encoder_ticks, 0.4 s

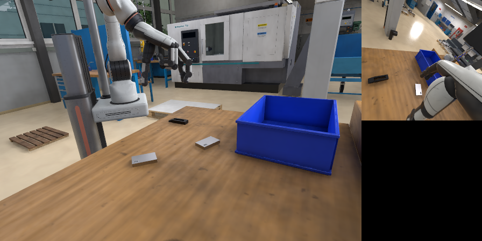R joints 83 5 105 17 79 -115, 252 -456 242, 0 1 -100, 100 -8 0, 125, tips 22 -8 177, 34 137 180, 9 140 178, -14 57 94, -30 55 85. Torso joints 518. Camera 166 -1186 346, 17 92 -34, 98 -20 -7
2991,2106,3242,2243,2952,734,125,22,-8,177,34,137,180,9,140,178,-14,57,94,-30,55,85,518

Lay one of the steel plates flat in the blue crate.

2964,2050,3337,2328,2741,941,95,22,10,177,34,123,178,9,125,178,-14,57,94,-30,55,85,518
